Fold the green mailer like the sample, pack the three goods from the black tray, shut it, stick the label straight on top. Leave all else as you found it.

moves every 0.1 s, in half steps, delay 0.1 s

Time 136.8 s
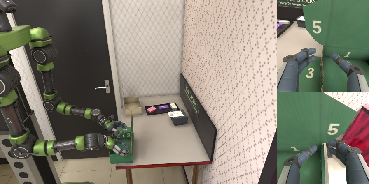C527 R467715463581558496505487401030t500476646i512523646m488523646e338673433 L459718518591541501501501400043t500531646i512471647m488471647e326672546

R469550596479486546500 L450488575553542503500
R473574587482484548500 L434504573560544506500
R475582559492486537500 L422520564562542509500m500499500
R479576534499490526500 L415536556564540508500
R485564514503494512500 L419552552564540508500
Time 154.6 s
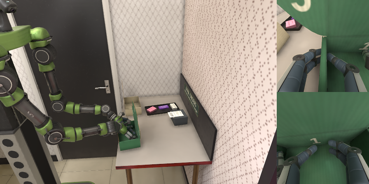C527 R477734518570570513519500402030t500476645i512522646m488523646e371667451 L469734551578557524518516403005t500517644i512493645m488496646e340673544

R497498499
hold
hold
hold
B502502498
B509506491
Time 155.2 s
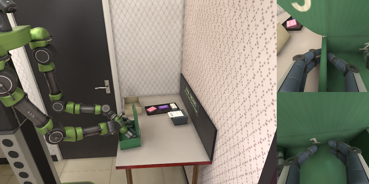C527 R477734519570570514519501402030t500476645i512522646m488523646e372667451 L469734552578558524519516403005t500517644i512493645m488496646e340673544

B520513482
B530519473
Lt500489496i500509496m500510495 B538524466
B545528459
B550532454
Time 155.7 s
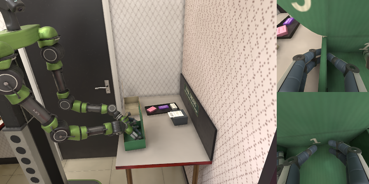C527 R490734514571570508511501401030t500476645i512523646m488523646e381667455 L485734548580557518511516402005t500517644i512493645m488496646e357673551

Ri500501501 L500500500 B553533452
B554533451
B553533452
B550531454
B545528459
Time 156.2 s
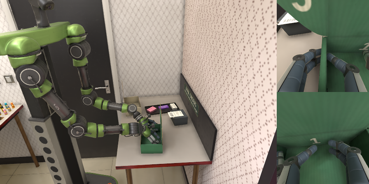C527 R522734501571570495493501400030t500476645i512522647m488523646e403667463 L523734535582558503493516402005t500517644i512493645m488496646e397673561

R496498498500500500500 B538524465
B529519472
B520513481
B510507491
Ri500502500
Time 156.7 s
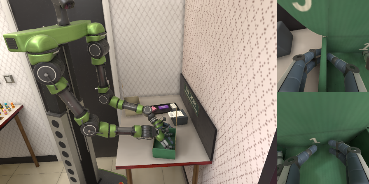C527 R542735488569571487481501402030t500476645i512523647m488523646e418667465 L547734522581558493481516403005t500517644i512493645m488496646e424673563

hold
Ri500501500
Ri500499500
hold
hold
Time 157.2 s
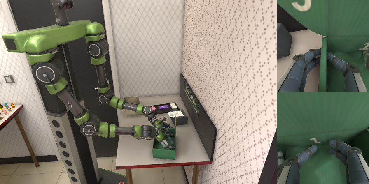C527 R541734488570570486480501402031t500476645i512524647m488523646e419667465 L546734521582557493481516403005t500517644i512493645m488496646e425673563

hold
hold
Ri500499499
hold
hold
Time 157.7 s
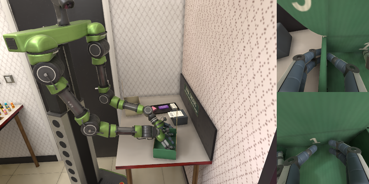C527 R542734488570571486480501402030t500476645i512523647m488523646e419667465 L547734521582558493481516403005t500517644i512493645m488496646e425673563

R496492500i500501500 L498498501500500500500t500492498i500507497m500507497
R491486501 Lt500498499i500502499m500502499
R487480501 L497496499t500501500i500499500m500499500
R485480502 L497494499t500502500i500497500m500498500
R485478502 L497492499t500503500i500496500m500497500
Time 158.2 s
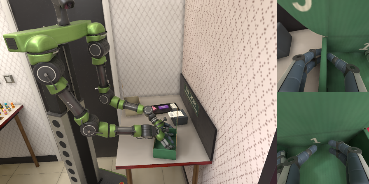C527 R541733488569571486480501402030t500476645i512523646m488523646e417668465 L547734522581558493481516403007t500518645i512492646m488496646e425673563

R488480503 Lt500504500i500495500m500495500
R491488501 Lt500507500i500490500m500485500
Lt500504501i500491501
L499498498t500501501i500493501
Lt500497501i500496501
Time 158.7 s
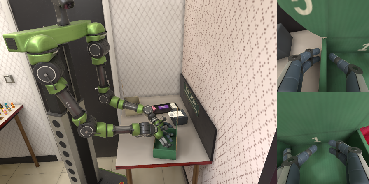C527 R539730489569571486480501402030t500476645i512523646m488523646e414669465 L547733522582558493481516403024t500525645i512483646m488484646e424673563

hold
Lt500498500
hold
R497496499 L496496500
hold
hold
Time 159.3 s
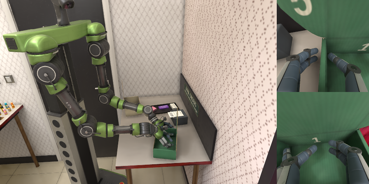C527 R539729488570571486480501402030t500476645i512523646m488523646e414669465 L547733521582557493481516403025t500522646i512480647m488479646e424673563

hold
R493464500 L496472500t500504500i500496500m500496501
R488432496497498499500 L494444501t500513500i500487500m500488501
R475420466484482500500 L491424501t500520500i500479500m500480501
R461430432468464501500 L489422505503504501500t500518500i500482500m500482500
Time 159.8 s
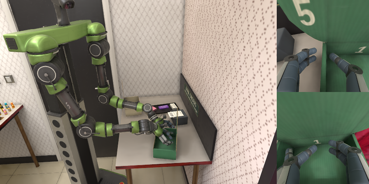C527 R538722488570570487482500402030t500476645i512523646m488523646e412669464 L546727522581558493481516403039t500529646i512473647m488473647e423673564

R457440407456450501500 L473426517518520499500
R462446399453446500500 L457434533536540497500
R468450398452446499500 L447446551548554499500
R474452399451446500500 L447458563553558498500
R482454401451446500500 L452476576554558500500i500499500
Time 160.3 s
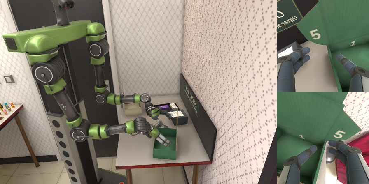C527 R530709468574566491518468407030t500476645i512523646m488523646e406671460 L539713528579559486458536416068t500544646i512458647m488458647e417673565

R490454403451446500500 L458488584555558502500
R499456407451446500500 L466502593556558503500
R509458410453446500500 L469510603557558505500
R522458417453446500500 L472520613556556508500
R530460423455448499500 L474528619557556510500
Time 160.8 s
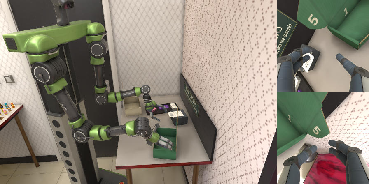C527 R530699447577564500551438440030t500476645i512523646m488523646e412670455 L530712548570568478430561463069t500544646i512458647m488458647e417673563

R535464439461456501500 L477534624558554514500
R534472456469466500500 L477536628559554516500
R523482477481480500500 L477534631556552520500
R510490489 L475532632557552524500
L472528632557552529500
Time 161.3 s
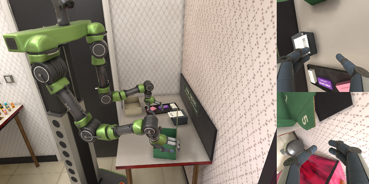C527 R537693436576564506563427473030t500476645i512523646m488523646e424665450 L525719576554583484420556522069t500544646i512458647m488458647e424673563

L468522629555552532500
R497498499500500500500 L467514623552552536500
L467506616549548538500
L468500597541542536500
L473496575531534532500
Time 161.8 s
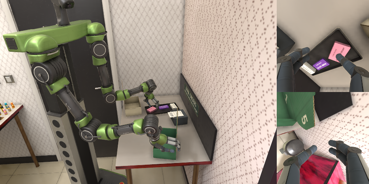C527 R537693436576564506563427473030t500476645i512523646m488523646e424665450 L518723603528596503428519567069t500544646i512458647m488458647e431673565

L480496545520522521500
hold
L497498507
L498500501
hold
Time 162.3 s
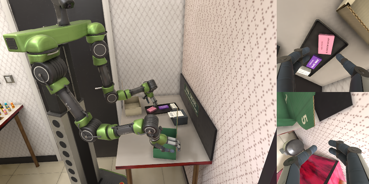C527 R537693436576564506563427473030t500476645i512523646m488523646e424665450 L515723612518598511436503577069t500544646i512458647m488458647e433673566

hold
hold
L495518503500498500500
L493538504
L491548505
L494546506500498500500
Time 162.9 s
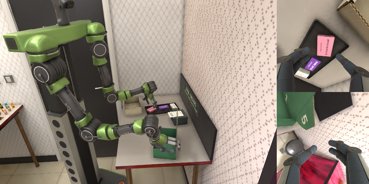C527 R537693436576564506563427473030t500476645i512523646m488523646e424665450 L514727612517598511436503576069t500544646i512458647m488458647e433673566

L495536503
L497528502
L497522499
L497520499
L497520499
